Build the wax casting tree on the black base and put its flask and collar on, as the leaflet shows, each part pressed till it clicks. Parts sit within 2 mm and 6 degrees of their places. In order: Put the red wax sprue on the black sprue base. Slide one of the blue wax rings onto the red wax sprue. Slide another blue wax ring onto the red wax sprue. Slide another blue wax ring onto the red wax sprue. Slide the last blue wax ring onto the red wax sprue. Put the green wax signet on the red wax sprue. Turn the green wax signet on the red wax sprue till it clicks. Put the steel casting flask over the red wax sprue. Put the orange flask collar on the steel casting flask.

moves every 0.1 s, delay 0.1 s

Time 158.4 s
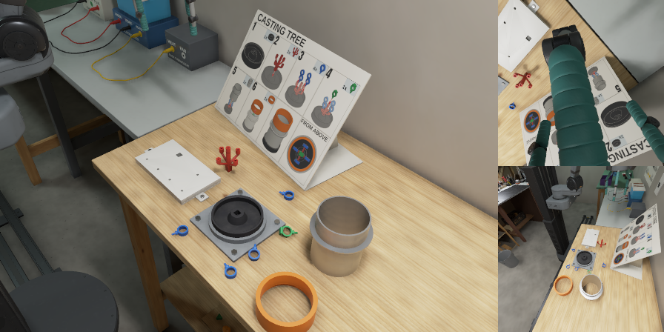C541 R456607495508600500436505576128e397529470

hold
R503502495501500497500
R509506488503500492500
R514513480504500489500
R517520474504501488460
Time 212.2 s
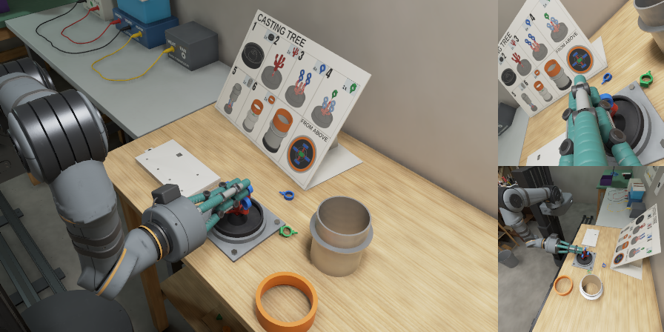C541 R495646401562518576578497437013e444574351

R512496512466472473500
R512498512469471471500
R512499512471470471500
R513500512473468470500
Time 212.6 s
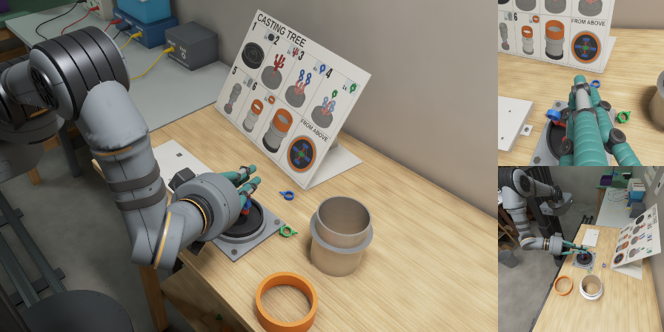C541 R499644406543537583583447481013e450564364

R513502512475467470500
R513504513477467470500
R514504513479466470500
R514505512479464470500
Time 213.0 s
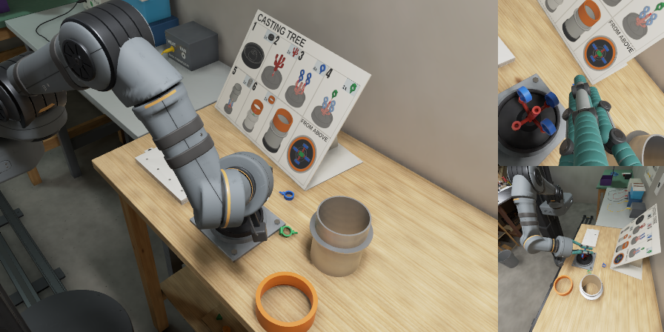C541 R505644411522555581544421542013e456561375

R515506512480464470500
R515507512480463471500
R514508511480462472500
R514510511480461474500
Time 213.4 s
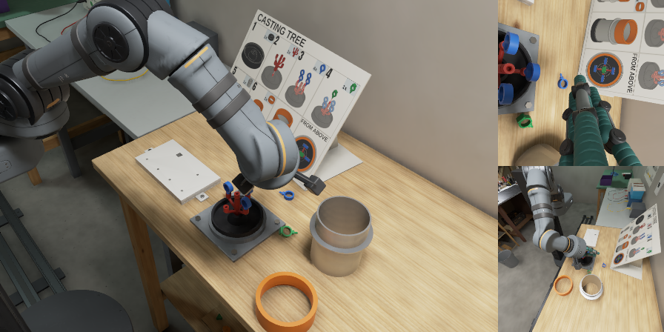C541 R512647417508573567468438572013e461560386

R514511510479459476500
R513512510479458479500
R513512510480458481500
R513514508480457484500
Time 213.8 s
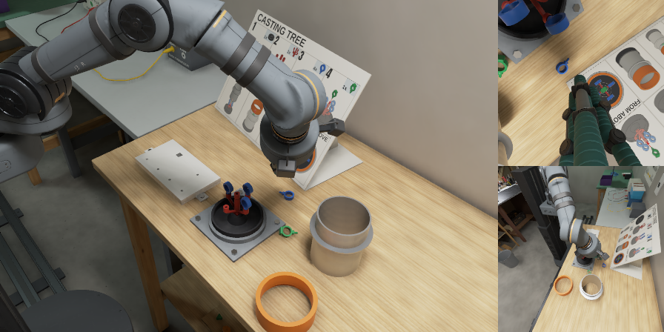C541 R517651421503587548418475551013e464560400

R512516507479455487500
R511519507479454491500
R510521507480455494500
R508524505485465497500
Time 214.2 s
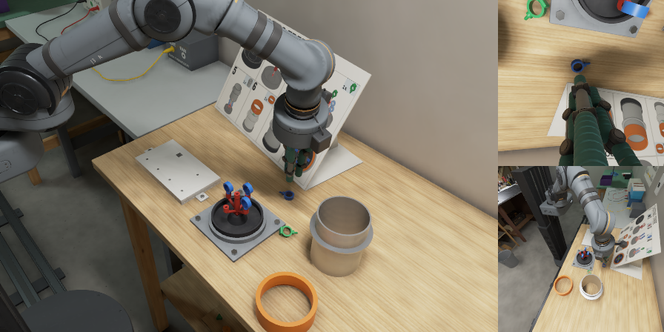C541 R523658425500599517402503482013e468564414

R506525503490478499500
R503517501495490499500
R501507500498497499500
hold
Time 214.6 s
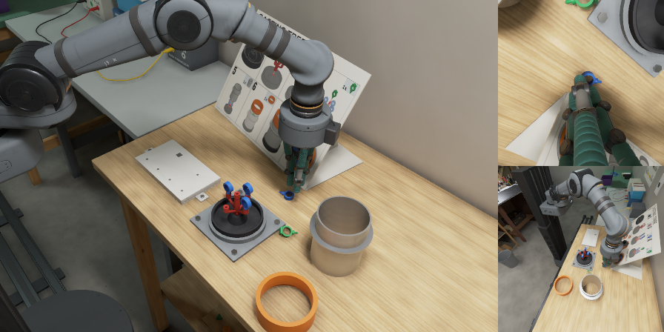C541 R526668427500600500415500447013e472571423

hold
hold
R500507500500501500500
R499513500
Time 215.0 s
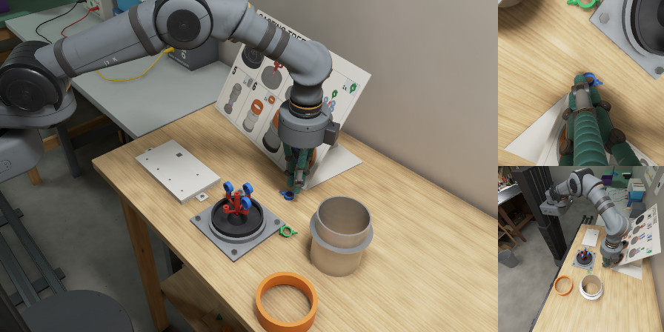C541 R526668427500600500416500446013e472571423

R499515501501501501500
R500515501
R501513500
R500511500
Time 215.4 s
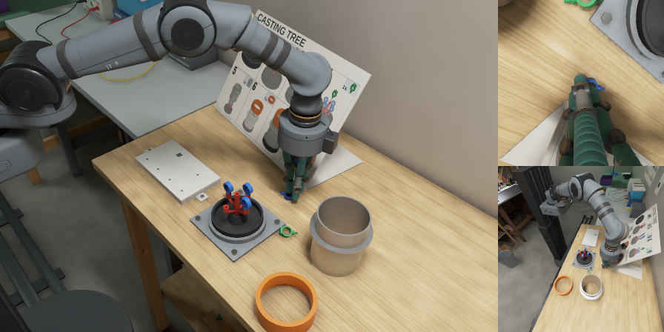C541 R526674427499600501415500447013e473575423

R500507500
R500504500
hold
R500501500
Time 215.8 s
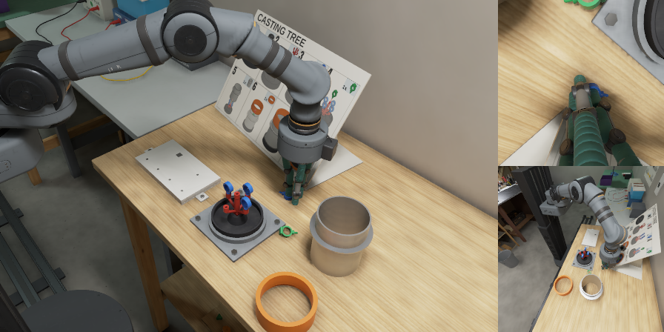C541 R526677427499600501415500447013e474577423

R500501500500500500487
hold
hold
hold
hold
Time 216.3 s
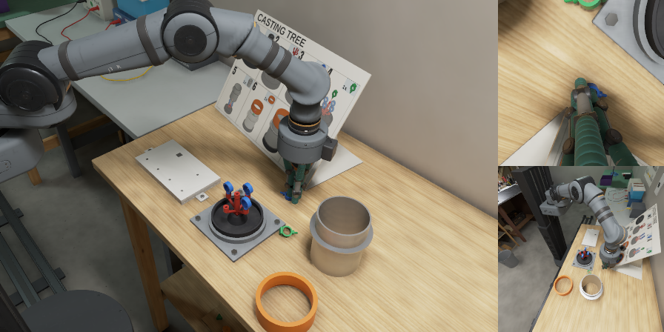C541 R526678427499600501415500447005e474577423

hold
hold
hold
hold
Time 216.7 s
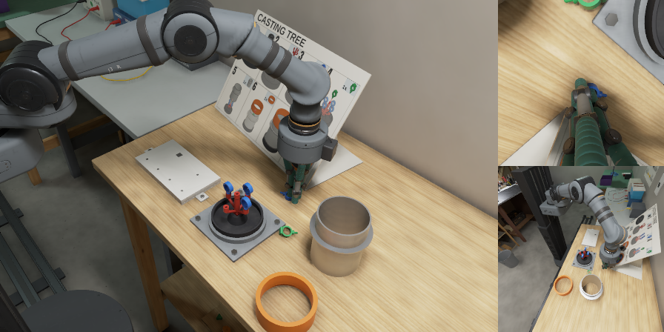C541 R526678427499600501415500447004e474577423

hold
R497491498503512498500
R493482496507525497500e489472482
R489477494513537498500
R488478493517545500500
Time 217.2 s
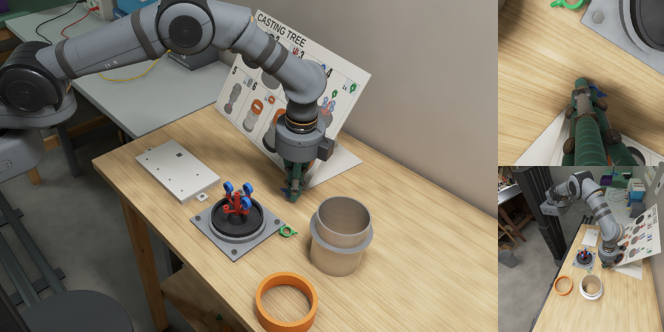C541 R524674426503600505407504464003e472571420

R487479493520549503500
R486480493521549505500
R485479492521549507500
R485479491523548510500
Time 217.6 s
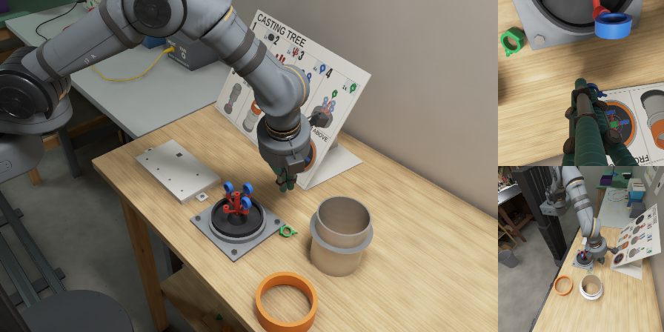C541 R519665424512595528406502534003e464558407

R485481491524545513500
R485482492525544514500
R484482492526543516500
R484482491527542517500
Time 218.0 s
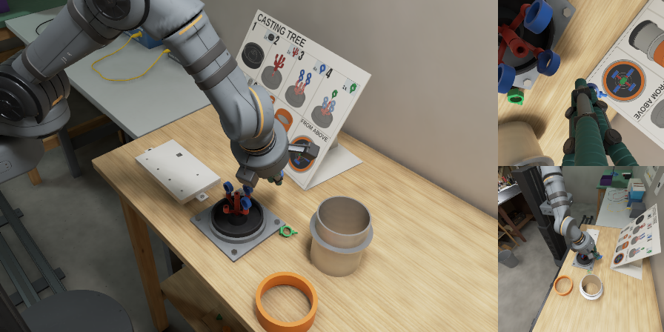C541 R512656420523585548452467581003e456551396

R485483491529540519500
R485485491530538520500
R485485491531537521500
R484485491533536522500
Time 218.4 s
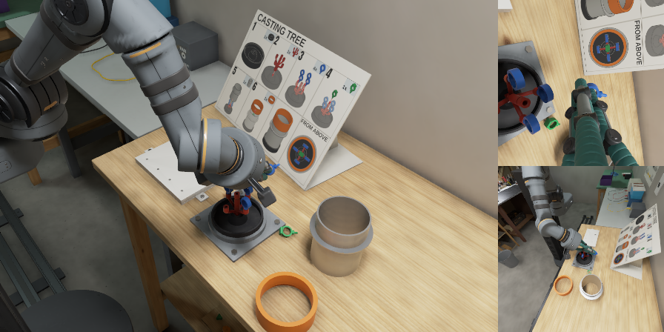C541 R506650416535571561509433574003e450549384

R484487491534533523500
R485488490535531523500
R485490491537529523500
R485491491539527524500
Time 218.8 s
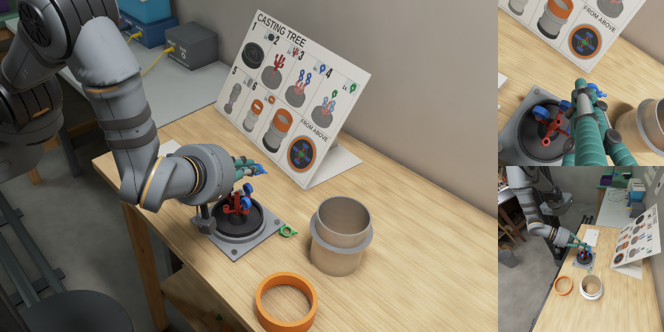C541 R500644412549553570561422516003e445551372

R486493490540525523500
R486496490541522523500
R486499491543520523500
R487502492544517522500
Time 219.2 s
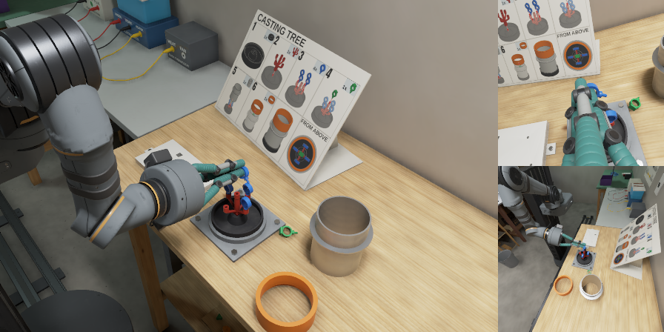C541 R493640407565528571576467444003e443561356

R488508492545514521500
R489515492544512520500e499564469
R492523494531508514500
R495526496515503507500
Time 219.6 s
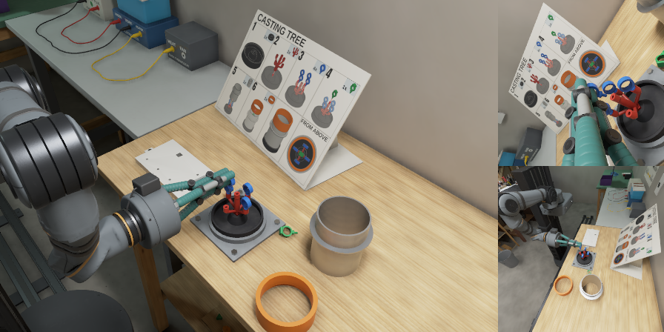C541 R488642403574507567563529428003e442584341

R498518500505501503500
R500508501
R500502500
hold
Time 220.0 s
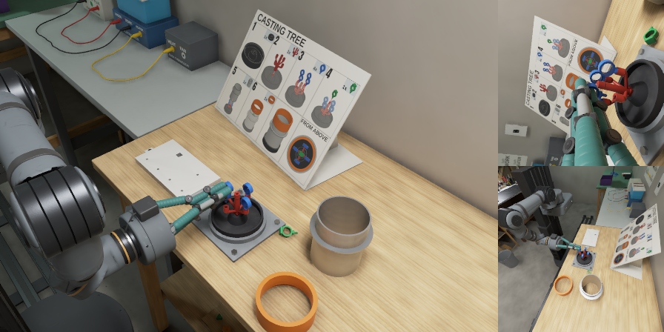C541 R486651402577499564555551434003e441597338

hold
hold
R500503500500499500500
R500507499500498500500
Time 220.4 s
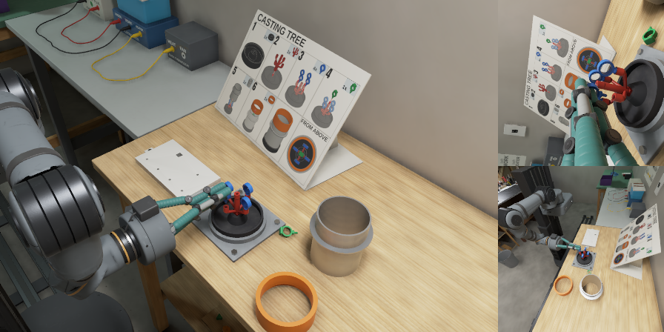C541 R486651402577500564555550433003e441596338

R500507499
R500505500
R500505500
R500506500
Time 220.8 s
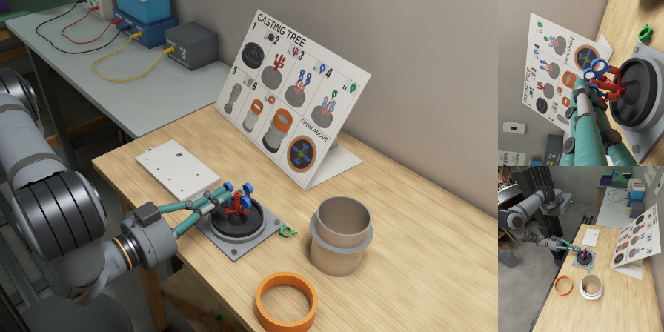C541 R486654401576500565556550434003e441598338

R500505500
hold
hold
R500504500
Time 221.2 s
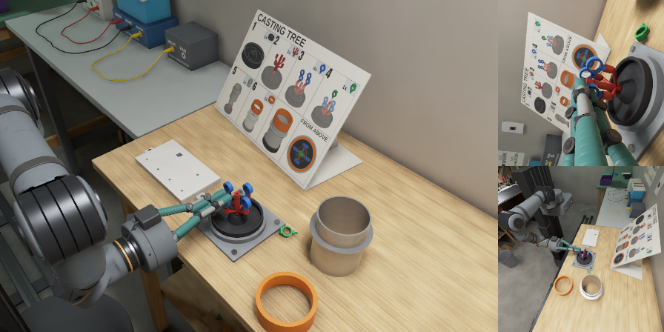C541 R486656401576500565556550434003e441600338

R500509500
R501509500
hold
R501504501
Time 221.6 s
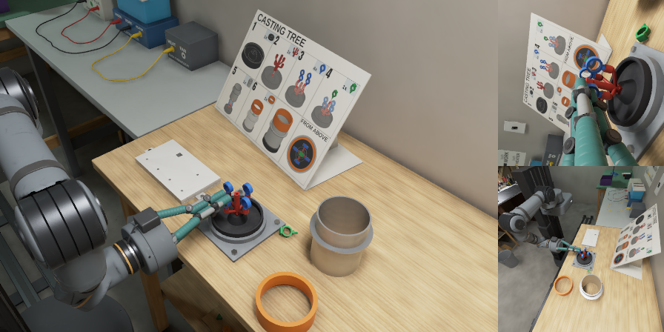C541 R486656401576497565557550435003e441603338

R501500501
R501498500
R501497500
R500497500
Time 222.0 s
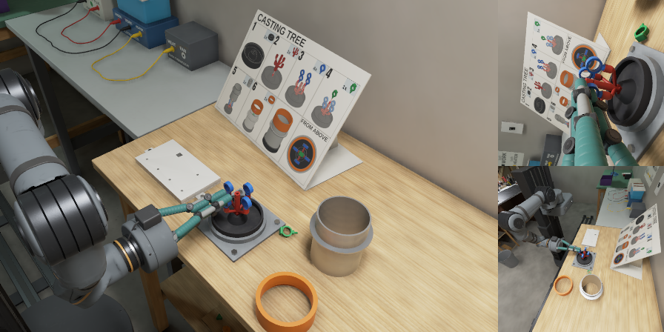C541 R486656401576500565556550434003e441600338

hold
hold
hold
R500500500500500500510
R500500500500500500507
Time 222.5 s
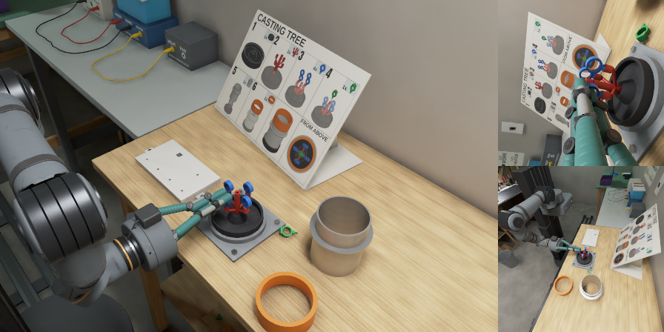C541 R486655401576501565556550434003e442599338

hold
hold
hold
hold
R496500497
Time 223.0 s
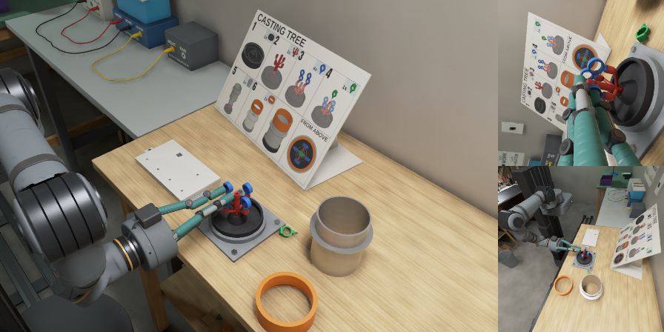C541 R486655401576501565556550434013e442599338

R492500493
R489500490
R489496491500500500504
R494480495
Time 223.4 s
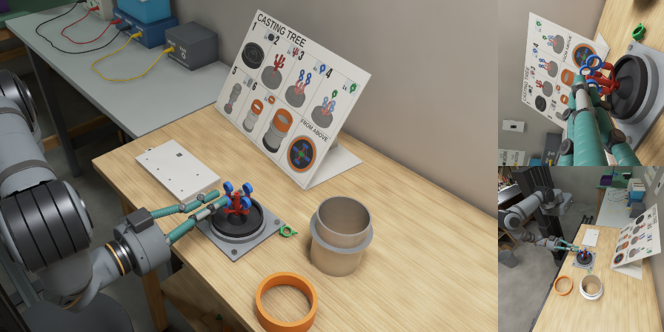C541 R482655398576501565556550434013e438599335

R498467498
R500475500
R500490500
R500499500501500499500
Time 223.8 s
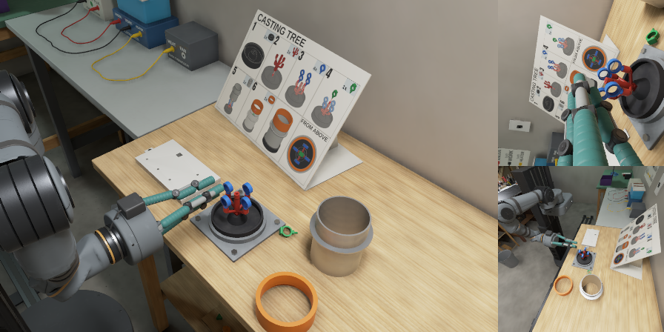C541 R481645398576501565555550434017e435589334

hold
hold
hold
B500497500
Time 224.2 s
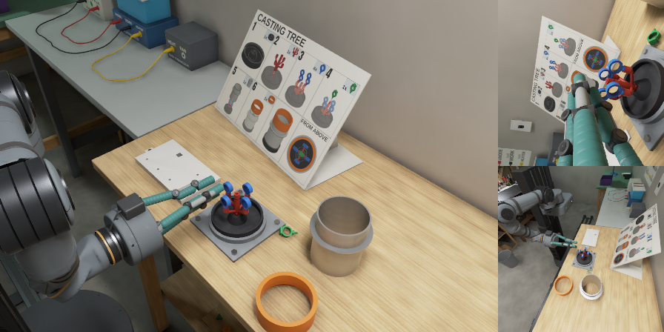C541 R481645398576500565556550434017e435589334

B500487500
R501500499 B500478500
B500478500
hold
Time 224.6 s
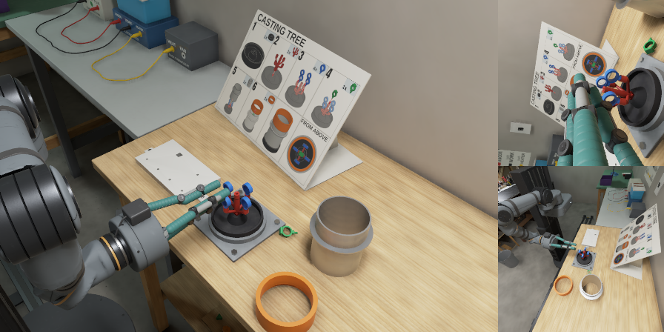C541 R484645394576500565556550434017e439589330

hold
hold
hold
hold
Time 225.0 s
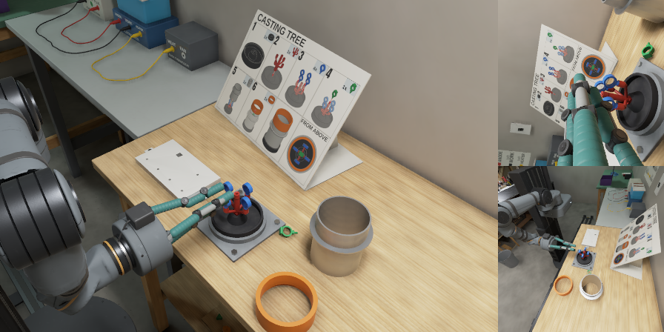C541 R486645392576500565556550434017e441589328

hold
hold
hold
hold
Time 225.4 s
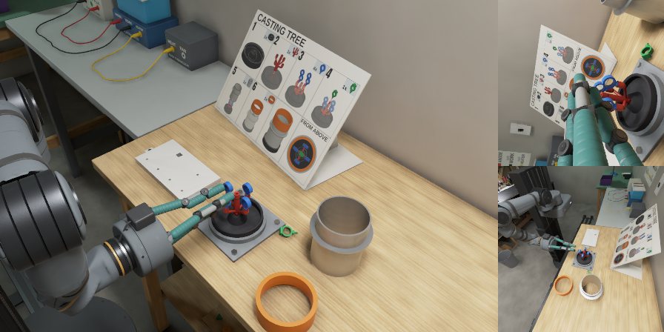C541 R486645392576500565556550434017e440589328

R501499500498499499500
R503495501488496495500
R506492502475491489500
R508493503465485484500
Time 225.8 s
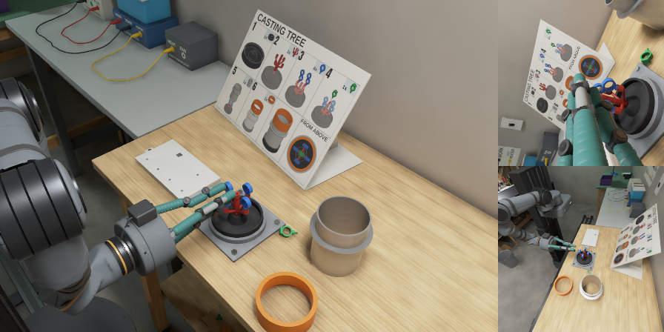C541 R487644392573505568561539431017e441586329

R510496503460481479500
R511499503460478476500
R512501503462476475500
R512502503464473475500
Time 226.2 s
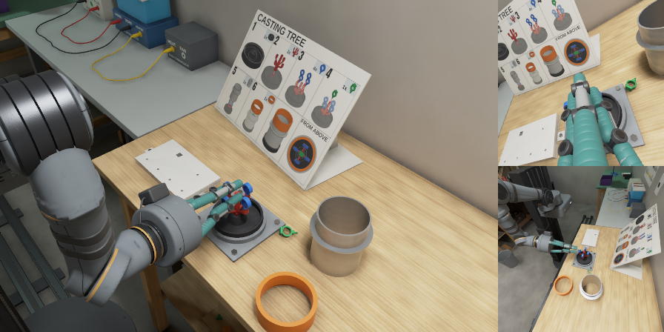C541 R492642393556526578583476449017e444566341

R513502503466471474500
R514503502469469473500
R514505502471468472500
R514505502473466472500
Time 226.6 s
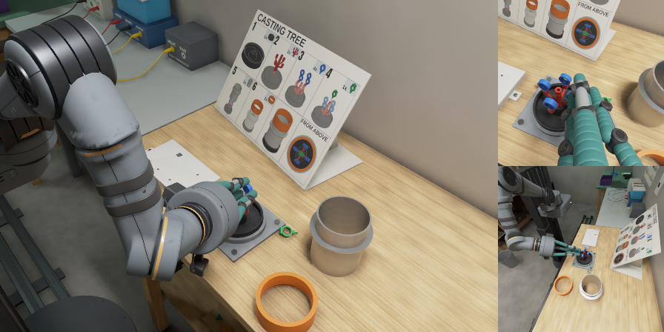C541 R497643395534548581572432510017e449557353

R514506503475465472500
R514507503477463473500
R514508502479462473500
R514509501481460474500
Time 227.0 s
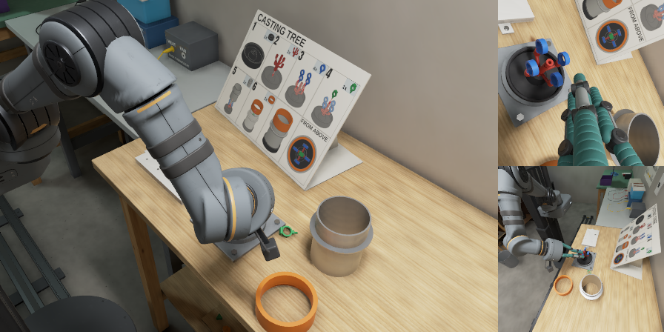C541 R503645396518564574527424559017e455556363

R514510501482459475500
R514511502483457476500
R514512502484456478500
R514514501485455480500
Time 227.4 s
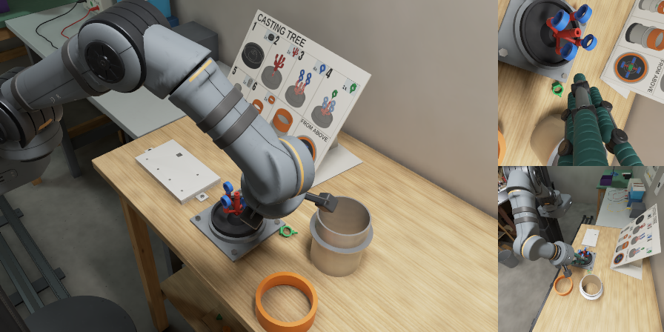C541 R509649396502580561456446572017e462560371

R513516501486454482500
R512519500488452484500
R511522500489453487500
R509526500492463492500
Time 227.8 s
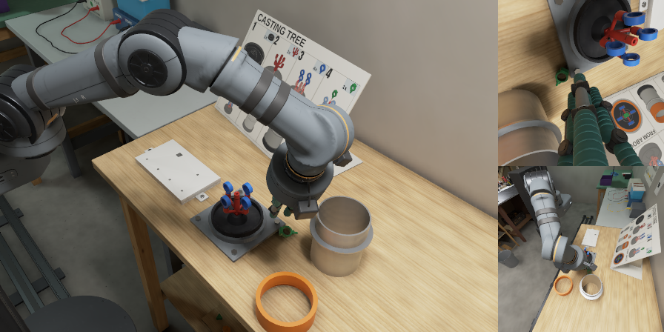C541 R514656397490591539407477529017e469567381

R506527500495476496500
R503518499497489498500
R501507499
hold
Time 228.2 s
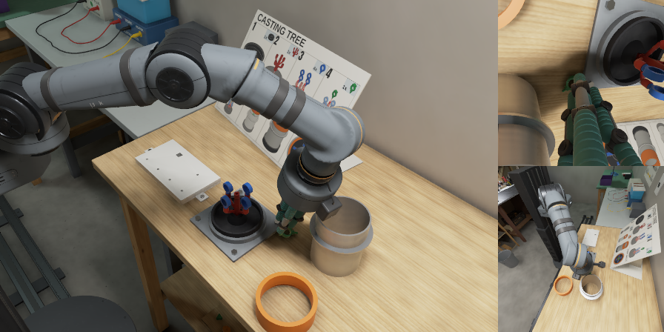C541 R517667397484595525401485491017e475576387

hold
hold
R498506502500500499500
R496513504
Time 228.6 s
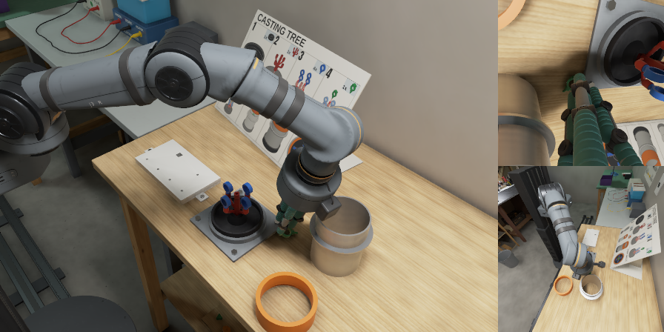C541 R517667397484595525401486492017e475575387

R496515505e499504499
R498515505500500499500
R498513503
R498511503
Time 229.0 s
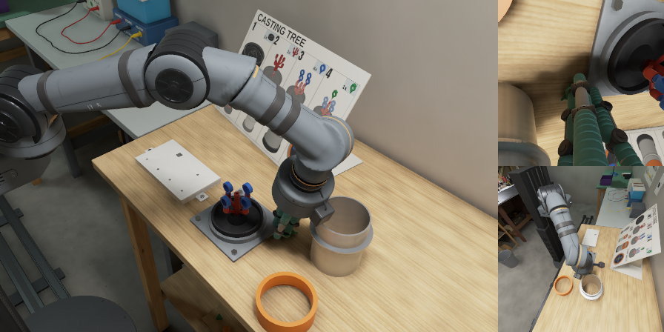C541 R516673399485596525401487491017e475576387

R499507502
R499504501
hold
R500500500
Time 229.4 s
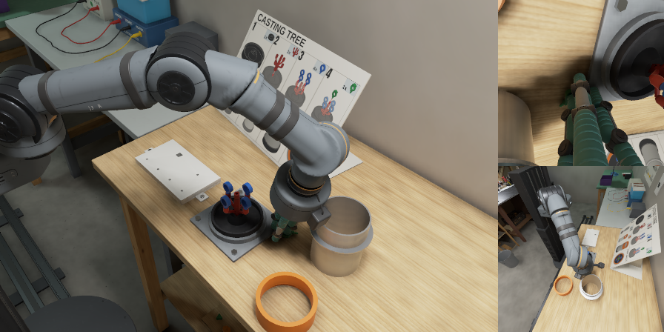C541 R515676399486596525401487491017e475577388

hold
R501500500500500500483
hold
R500500500
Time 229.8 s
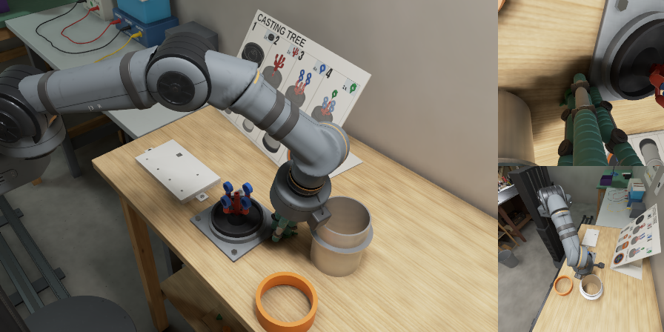C541 R516676399486596525401487492014e475577388

hold
hold
hold
hold
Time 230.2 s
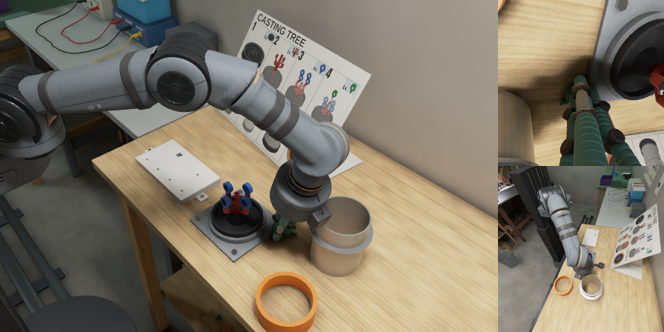C541 R515676399486596525401488492011e475577388

hold
hold
hold
R502500498499500500500
R504499495498500499500
